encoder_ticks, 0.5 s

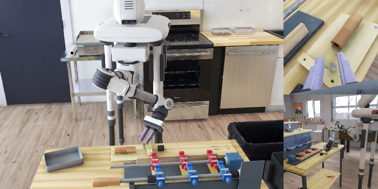R joints 16 110 -111 137 -115 108 153, 610 135 879, 66 -43 -61, -55 -84 0, 26. Torso joints 596. Base. Camera 1898 308 1670, -91 -13 -39, -13 99 -2
2235,3298,788,3612,739,3281,3790,26,596,0,0,2048

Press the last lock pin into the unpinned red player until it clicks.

2223,3280,760,3605,717,3278,3802,26,596,0,0,2048
